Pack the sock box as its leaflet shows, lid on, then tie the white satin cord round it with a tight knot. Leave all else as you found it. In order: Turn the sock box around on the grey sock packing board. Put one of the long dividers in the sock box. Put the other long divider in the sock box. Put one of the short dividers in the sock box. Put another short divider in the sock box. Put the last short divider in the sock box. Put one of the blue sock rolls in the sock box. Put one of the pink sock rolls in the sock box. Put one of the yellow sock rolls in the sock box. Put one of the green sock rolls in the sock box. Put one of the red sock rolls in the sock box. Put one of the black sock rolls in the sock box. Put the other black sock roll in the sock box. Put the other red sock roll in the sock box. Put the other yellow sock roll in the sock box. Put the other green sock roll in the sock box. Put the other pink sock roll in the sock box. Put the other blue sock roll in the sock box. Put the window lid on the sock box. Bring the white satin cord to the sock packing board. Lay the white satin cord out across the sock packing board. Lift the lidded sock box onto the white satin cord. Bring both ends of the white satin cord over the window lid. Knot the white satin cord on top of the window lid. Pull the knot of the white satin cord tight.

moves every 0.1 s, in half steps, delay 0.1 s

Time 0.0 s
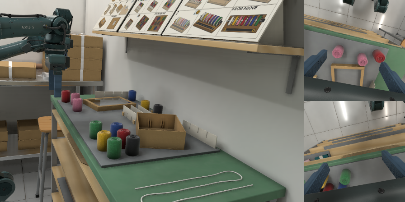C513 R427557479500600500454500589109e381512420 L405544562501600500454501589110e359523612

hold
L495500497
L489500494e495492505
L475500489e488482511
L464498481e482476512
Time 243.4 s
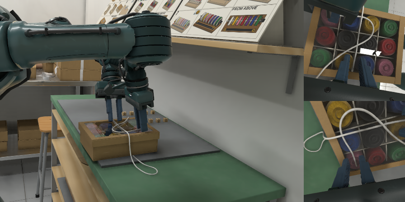C513 R501575459519598510454500589020e503505380 L480573472520588457409501459020e410505538

R500502502500500502497 L498504498500500502497
hold
R500502502500500500497 L498504498498500502497
hold
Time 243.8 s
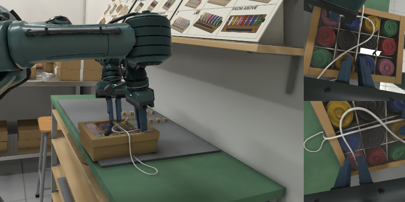C513 R502575459518598509454500589012e503505380 L480573472520588458409501459012e411504538

R498502502502500500497 L498504498500500500497
hold
R500502500500500500497 L498504498500500502497
hold
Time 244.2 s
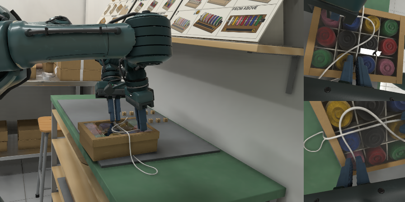C513 R501575459519598510454500589004e503505380 L480573472520588458409501458004e411504538

R500502502500500500497
hold
hold
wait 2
R500502500500500502508
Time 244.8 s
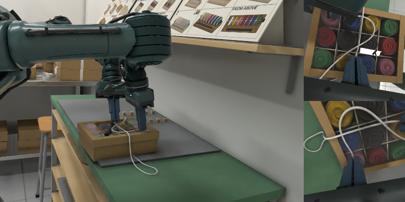C513 R502575459519598509454500589001e503505380 L480573472520589458409501458002e411504538

hold
hold
hold
hold
R503492495 L496500503
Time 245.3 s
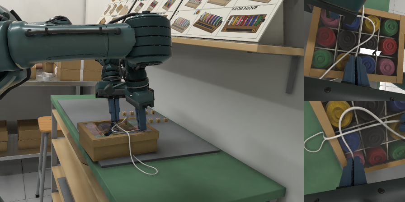C513 R501575459518598510454500589002e503505380 L480573472520589458409500458002e411504538

R506480489 L495494505
R510472478502506502500 L494488509
R510472469503514505500 L494484511
R511480465502524510500 L491482518
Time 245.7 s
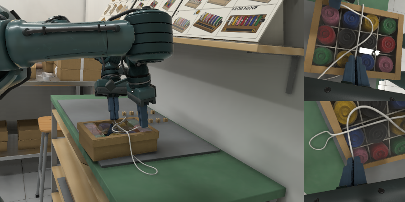C513 R503571455518598510457499590002e503503377 L479571473519589458409500458002e409504538

R509492465502532512500 L489480527
R508500468502534512500e500496469 L486484533502498502500
R508502468505534513500 L485488536
R508500468505534513500 L481494538505500503500
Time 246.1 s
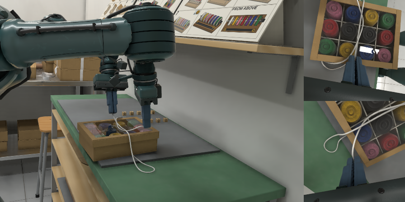C513 R505569447510599509482493598002e503502367 L476568480519589459409500458002e403502541

R508500466503536514500 L480498541505498503500
R508500466503534514500 L480500543505498503500
R508500468504534511500 L480500545504498501500
R508500468504534511500 L482500544504498501500e471494508
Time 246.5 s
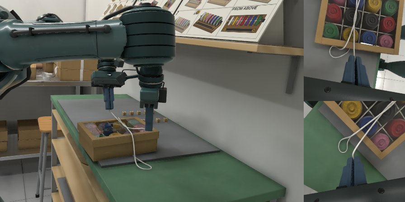C513 R507569440503599510508490599002e503504359 L471567489518591462410500457002e396503544

R510500467503534514500 L480500545505498503500
R510500467503534514500 L482500544505498503500
R510502467503534514500 L482500542505500503500
R508500470505534513500 L480500543505500503500
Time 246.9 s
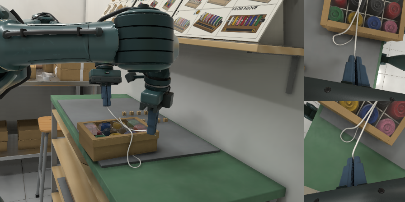C513 R509569434498599512531489594002e502505353 L468567498517592465410500455002e391502545

R508500470504534511500 L480500543505498503500
R508500468504534511500 L480500545504498501500
R508500468503534514500 L480500545504498501500
R508500470503534514500 L482500540505498503500
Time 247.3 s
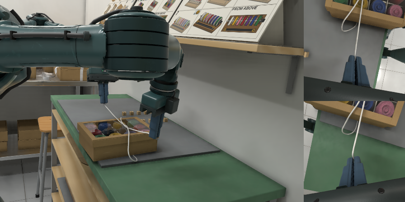C513 R511569426491598517558491581002e499507343 L463567508516593468411500454002e383503547

R510500469505534513500 L483500540505498503500
R510500469504534511500 L483500540
R508498470504534511500 L483500536504500501500
R508500470502534512500 L485500529505500503500
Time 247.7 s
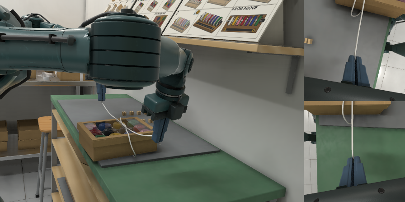C513 R513569420488597523577495563002e496509335 L459567517515595471411500454002e378504547

R510500469502530512500 L490500522
R508500478504524509500 L493500518502498502500
R506500487504516507500 L494500513
R503500493501508504500 L497500507
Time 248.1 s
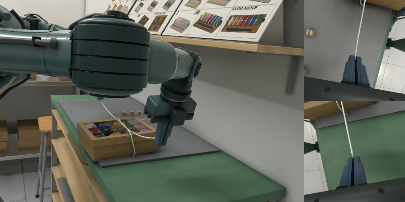C513 R514569415485595528588500548002e493510330 L458567520514595473412500453002e376504547

hold
L500500500
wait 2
R502500498 L499500504e496492499
R503500493e497494496 L497500507
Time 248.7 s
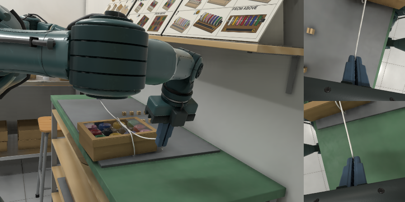C513 R515569414485595527588500547002e493510329 L457567521514595473412500453002e376504547

R504500491 L496500509
R504500491 L494500509
R506500489 L494502509
R506500489 L496500509
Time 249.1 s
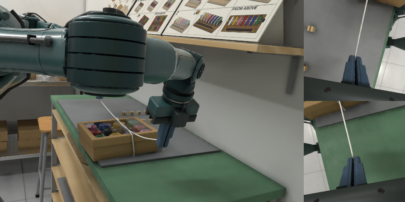C513 R515569413485595527588500547002e493509328 L457567523514595473412500453002e375503547

R504500491 L494500511
R504500491 L494500511
R506500491 L494500511
R506500489 L494500511
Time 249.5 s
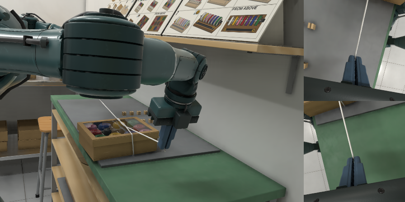C513 R516569411485595528588500547002e492510327 L456567524514595473412500453002e374504547

R498500502 L502500498
hold
hold
hold
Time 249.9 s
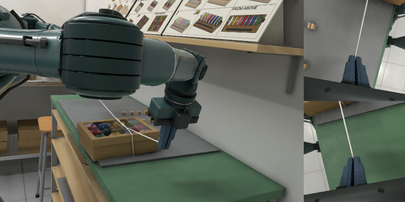C513 R516569411485595527588500547002e492510327 L456567524514595473412500453002e374504547

hold
hold
R501500504500496498500 L503492493502498500500
R500500508497492496500 L507480482502496500500
R497500515495488497500 L514460467504490497500
